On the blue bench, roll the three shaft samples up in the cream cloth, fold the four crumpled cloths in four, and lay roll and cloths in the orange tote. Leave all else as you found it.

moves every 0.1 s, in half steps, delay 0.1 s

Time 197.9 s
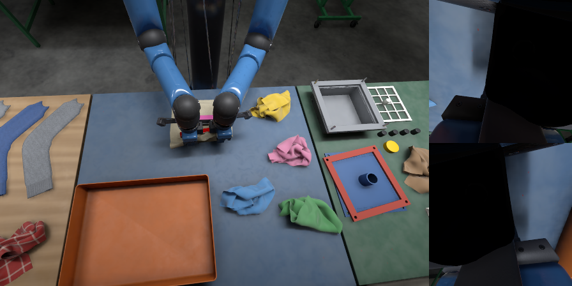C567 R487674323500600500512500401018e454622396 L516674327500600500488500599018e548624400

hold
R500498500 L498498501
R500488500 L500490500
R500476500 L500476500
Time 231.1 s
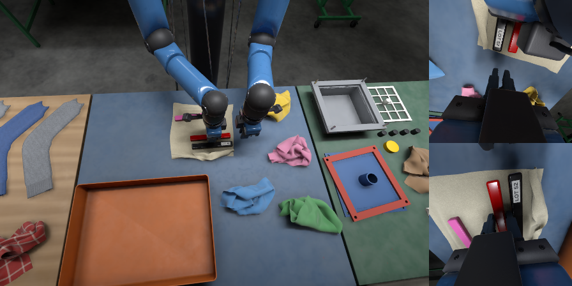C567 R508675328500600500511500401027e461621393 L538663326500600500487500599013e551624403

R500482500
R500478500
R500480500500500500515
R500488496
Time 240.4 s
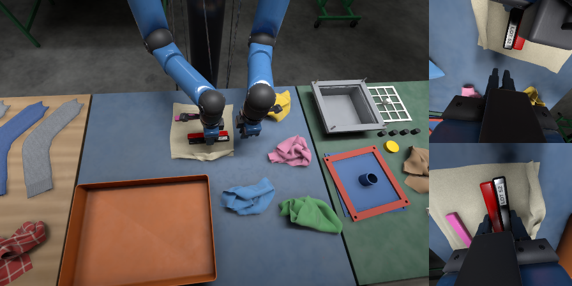C567 R505673328500600499511500401042e460621393 L538663326500600500487500599013e551624403

R475500523500498500500
R475500523
R475500523500498500500
R475500523
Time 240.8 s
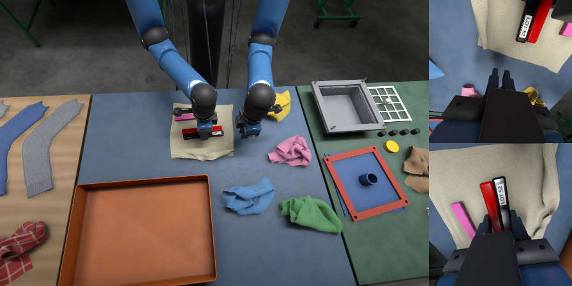C567 R499673333500600499513499401042e456623399 L538663326500600500487500599013e551624403

R475500525500498500500
R477500522
R483504516
R491508510503498501510
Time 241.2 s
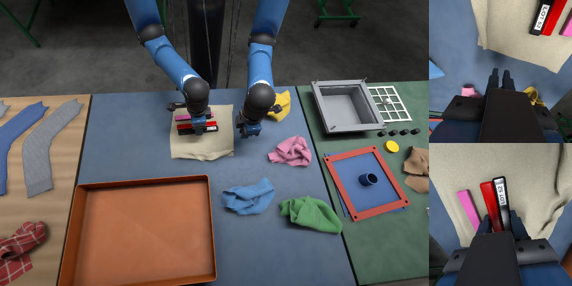C567 R494673338500600499514499401042e451624404 L538663326500600500487500599013e551624403

R497504503500498500506
R498500501500500500500
hold
R501500502
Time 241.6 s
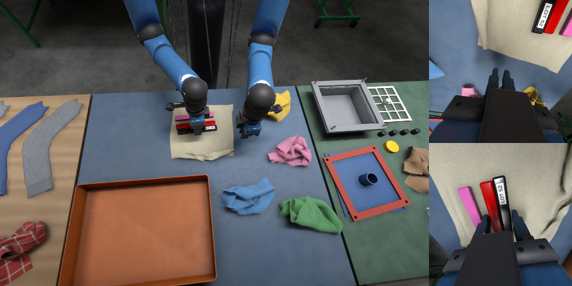C567 R493674338500600500515500401048e451624406 L538663326500600500487500599013e551624403

hold
R500498500
R500492500
R500484500
R500480500
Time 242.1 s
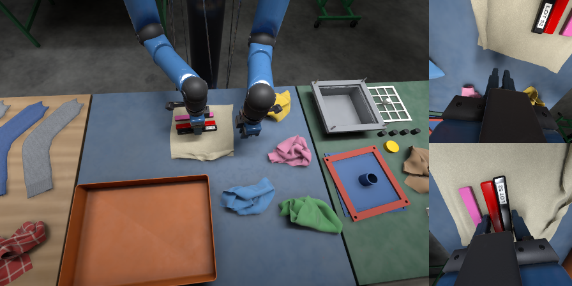C567 R493673339500600500515500401048e451624406 L538663326500600500487500599013e551624403

R500482500500500500515
R500488504
R498496512500500500530
R498500516
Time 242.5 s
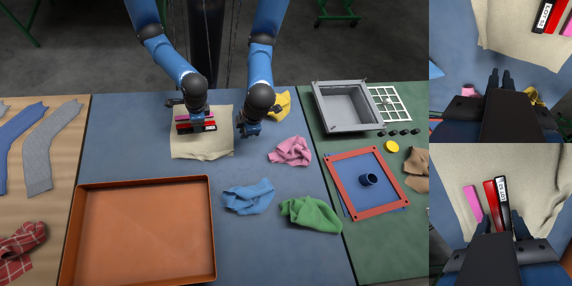C567 R493670339500600500515500401048e451624406 L538663326500600500487500599013e551624403

R497500514500500500540
R497498514500500500531
R497498514
hold
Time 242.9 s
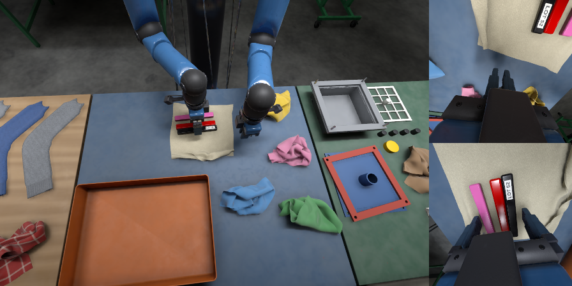C567 R492670342500600500515500401094e449624408 L538663326500600500487500599013e551624403

hold
hold
R500504504
R499510507
R498514505
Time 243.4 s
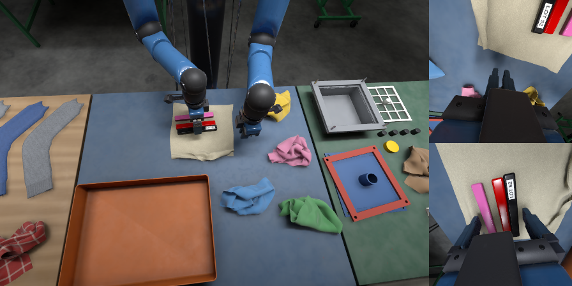C567 R492671344500600500515500401094e448624410 L538663326500600500487500599013e551624403

R498514501
R500514500
R500514500
R500508500
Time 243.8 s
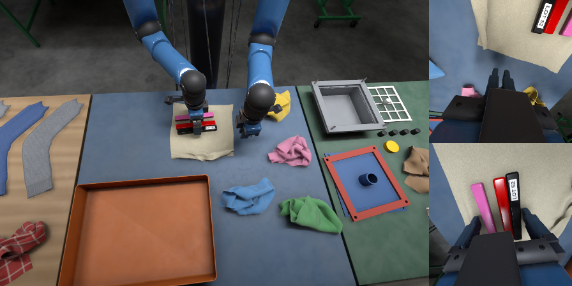C567 R492674344500600500515500401094e448625410 L538663326500600500487500599013e551624403

R500502500
hold
R500500500500500500491
hold
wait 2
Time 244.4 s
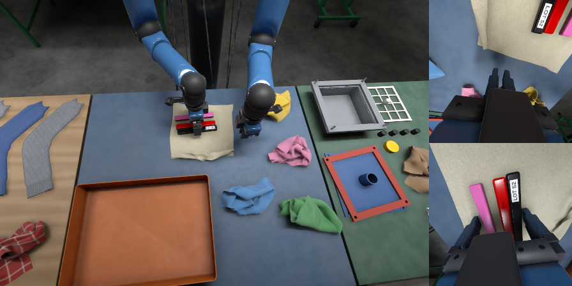C567 R492675344500600500515500401094e448625410 L538663326500600500487500599013e551624403

hold
hold
R500500500500500500491
hold
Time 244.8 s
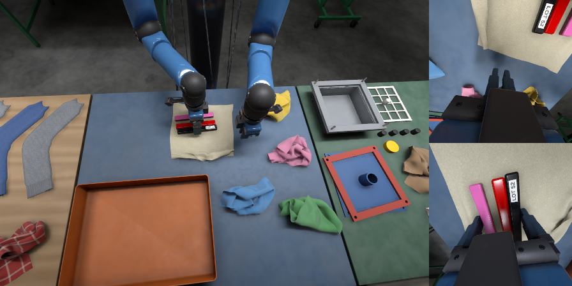C567 R492675344500600500515500401076e448625410 L538663326500600500487500599013e551624403

hold
hold
R501498502500500500492
hold
hold
